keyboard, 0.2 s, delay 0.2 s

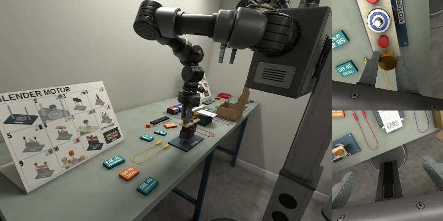R 343 31 1052, 0 100 0, 73 0 69, 110. L 126 300 798, 0 100 0, 47 0 -88, 27. Base. Camera 447, 4 32 95, 99 -11 0

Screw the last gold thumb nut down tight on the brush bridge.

L> e23 x27
